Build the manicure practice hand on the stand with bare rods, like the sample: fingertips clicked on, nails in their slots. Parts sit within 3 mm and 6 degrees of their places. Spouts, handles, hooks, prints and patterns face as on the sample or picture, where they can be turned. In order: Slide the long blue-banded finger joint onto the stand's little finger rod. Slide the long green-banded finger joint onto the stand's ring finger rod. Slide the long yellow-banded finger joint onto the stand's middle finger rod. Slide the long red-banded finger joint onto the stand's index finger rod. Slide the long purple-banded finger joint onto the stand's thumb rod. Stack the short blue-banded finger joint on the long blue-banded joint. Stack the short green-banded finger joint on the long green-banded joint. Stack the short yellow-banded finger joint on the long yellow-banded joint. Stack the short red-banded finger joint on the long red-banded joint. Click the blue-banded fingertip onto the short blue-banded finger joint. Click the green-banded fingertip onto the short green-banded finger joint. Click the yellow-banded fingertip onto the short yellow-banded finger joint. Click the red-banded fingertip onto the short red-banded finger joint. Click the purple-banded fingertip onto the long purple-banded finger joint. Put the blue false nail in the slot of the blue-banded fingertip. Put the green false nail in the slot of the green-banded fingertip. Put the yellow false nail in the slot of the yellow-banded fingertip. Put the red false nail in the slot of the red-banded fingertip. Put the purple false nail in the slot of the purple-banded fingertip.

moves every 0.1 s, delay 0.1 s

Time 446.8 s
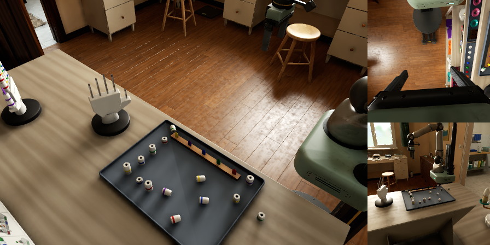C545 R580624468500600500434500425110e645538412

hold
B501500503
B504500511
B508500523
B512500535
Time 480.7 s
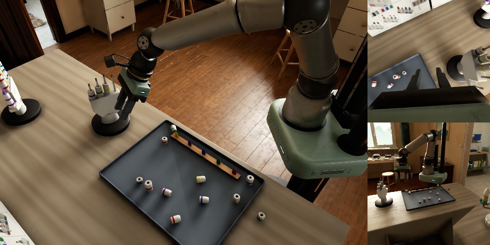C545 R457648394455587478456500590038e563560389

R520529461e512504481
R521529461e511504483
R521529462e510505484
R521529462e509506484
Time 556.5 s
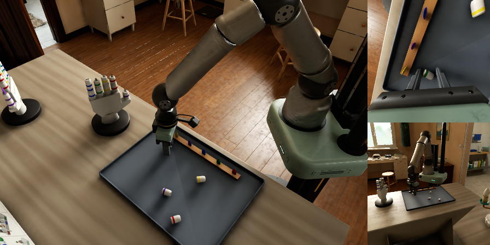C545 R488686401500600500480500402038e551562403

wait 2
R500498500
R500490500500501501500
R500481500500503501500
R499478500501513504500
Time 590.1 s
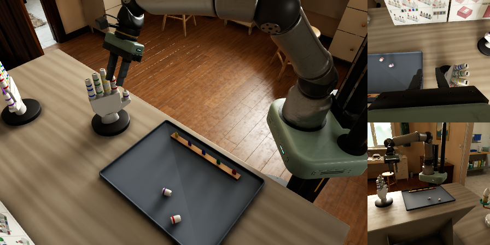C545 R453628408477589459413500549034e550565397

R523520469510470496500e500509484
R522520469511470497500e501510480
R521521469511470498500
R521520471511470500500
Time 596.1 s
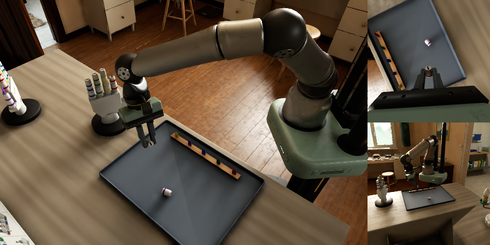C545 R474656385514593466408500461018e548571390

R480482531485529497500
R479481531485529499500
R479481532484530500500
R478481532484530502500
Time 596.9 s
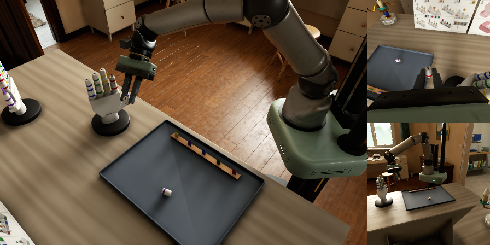C545 R454638416457564436417500555018e548563409

R476480537488530510500e510489509
R477480538490530512500e511490506
R478481538492529512500e510492502
R483488531494523510500e505497499
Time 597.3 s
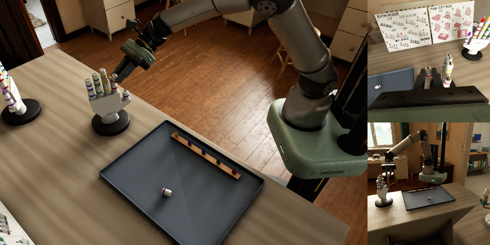C545 R445630431426546451445500583018e552559412

R490502519497515507500
R495507508499507504500
R498505502
hold
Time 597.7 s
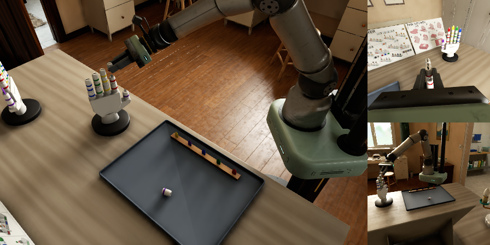C545 R441630439414537465462500593018e551560412

R500500499
hold
hold
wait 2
R500500500500503500500
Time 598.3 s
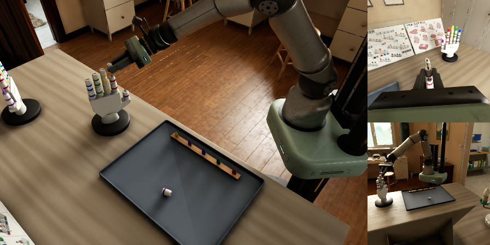C545 R441630439414537465462500592018e551560412

R500501500500505500500
R500501500500506500500
R500502500500505500500
R500504500
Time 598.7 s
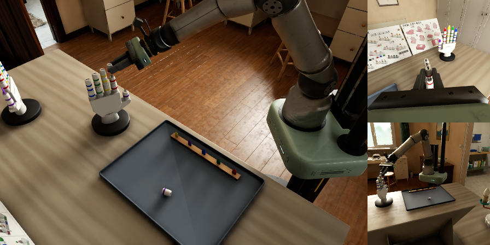C545 R441630439412537472469500595018e553559410

R500506500500501500500
R500507500
R500506500
R500504500
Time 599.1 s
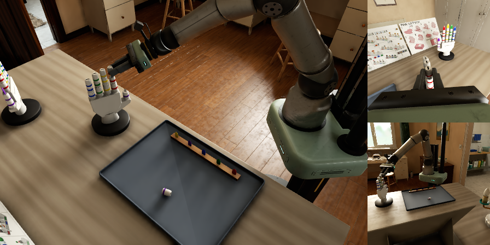C545 R441633439412537472470500595018e551560409

R500503500
R500502500
hold
hold
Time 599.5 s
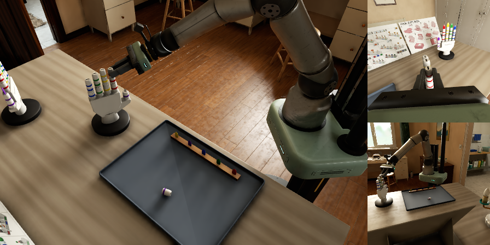C545 R441634439412537472470500595018e551560409

hold
R500503500
R500507500
R499509499
R498510499
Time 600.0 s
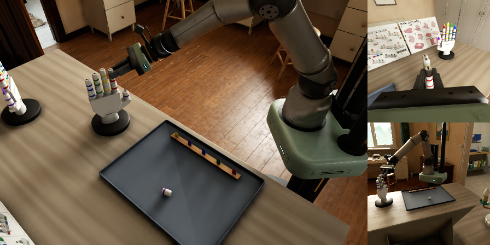C545 R441635439411536472470500595018e550561409

R498513499
R497516499
hold
hold
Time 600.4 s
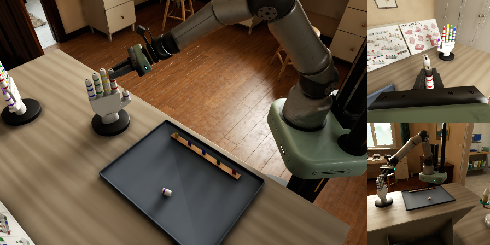C545 R441635439410534472470500595018e549562409

R498509499
R500503500
R500501500
R500499500
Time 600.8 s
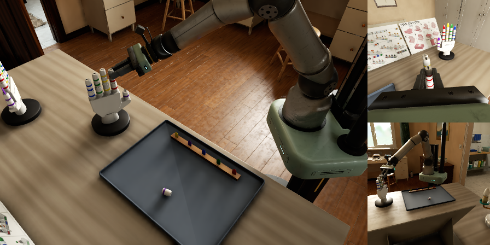C545 R441635439411536472470500595018e550561409

hold
hold
hold
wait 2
R500498500500500500516
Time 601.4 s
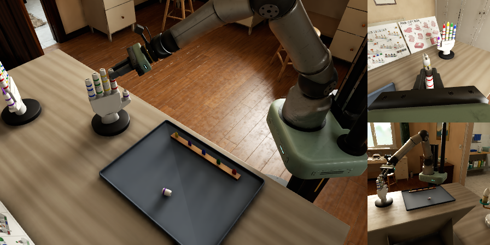C545 R441635439411537472470500595019e550561409

Re499501497
R500500500
hold
hold
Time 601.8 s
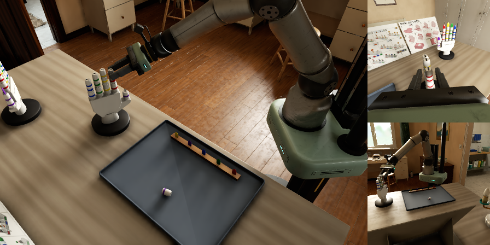C545 R441635439411537472470500595034e550561408

hold
R500496500
R500486500
R503476495501497497500
R507469487502491493500
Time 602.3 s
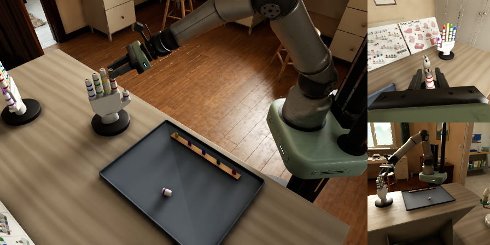C545 R441631438412538472469500595034e554558410

R512474479505485489500
R518490473508479485500e508494501
R521504468510476483500e499502494
R522512468513475483500e494506492
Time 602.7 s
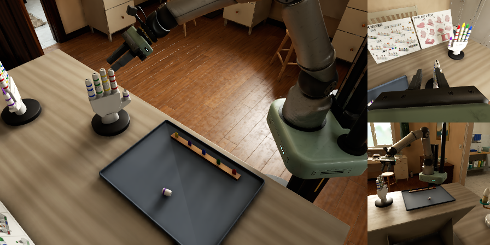C545 R447623428430556455446500584034e559554411

R522516470514474485500e491509489
R522519470515474486500
R522522470517475487500
R522522472518475489500
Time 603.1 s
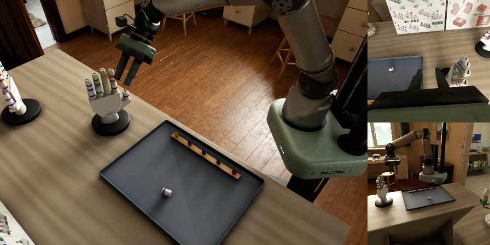C545 R456630415465579450418500557034e555558405

R521522473518475491500
R520522474518475493500
R520520474519475495500
R519520474520475497500e508510469
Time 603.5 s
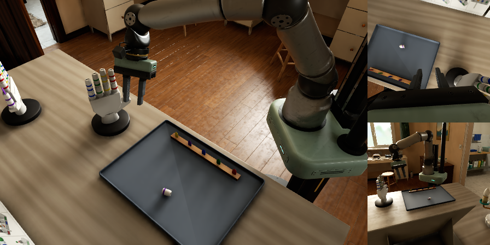C545 R465640403492594467403500522034e554563395

R518520475521475499500e512510466
R517519475521475501500e516509467
R516519476520475503500e520507468
R515519476519475505500e524507468
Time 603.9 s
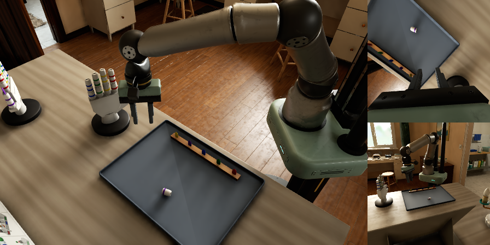C545 R474649390499600501402500479034e561566380

R514518475519476507500e528507469
R513517474519476508500e532507469
R512517474518475510500e535508470
R511517474516475512500
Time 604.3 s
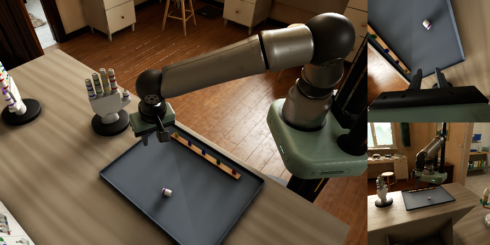C545 R479656380486596523415500448034e574570367

R511516472515476514500
R511516471514476515500
R511516470513476516500
R510516471511476516500
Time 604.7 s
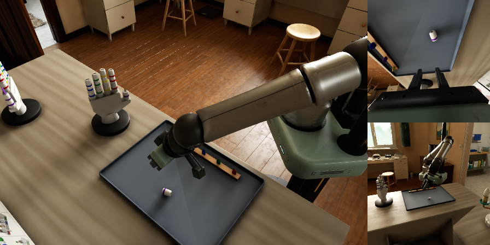C545 R483664368455583533440500420034e593576355

R508516477507481513500
R505517487503489508500
R501513495501496504500
R500506498
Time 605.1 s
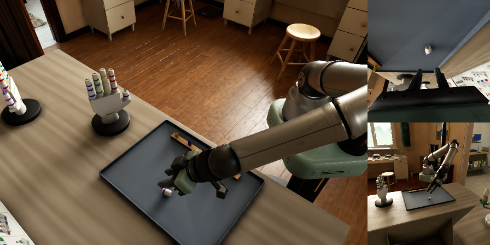C545 R486671359435571528461500408034e602583348

R500502499500500500500
R500500500
hold
hold
R500507500
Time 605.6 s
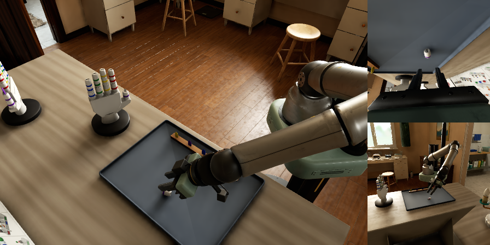C545 R486671359435571528461500408034e602583348

R500516500
R500524500
R500527500
R500523500
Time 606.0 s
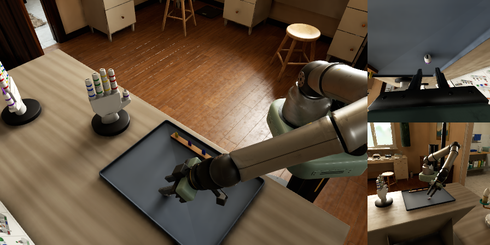C545 R486679359435571528461500408034e600589345

R500514500
R501507500
hold
hold
